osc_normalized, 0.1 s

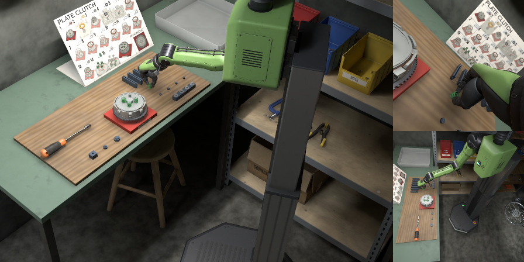R 494 -368 901, -5 -11 -99, 93 -37 0, 4, tips 15 33 124, 16 60 125, 7 45 63, -10 43 56. Base. Camera -66 1321 2317, 15 -71 -69, -97 -24 4

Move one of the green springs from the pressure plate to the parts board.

[0.001, -0.003, -0.001, 0.000, 0.000, 0.000, 1.00, 0.000, 0.000, 0.000, 0.000, 0.000, 0.000, 0.000, 0.000, 0.000, 0.000, 0.000, 0.000, 0.000, 0.000, 0.000]
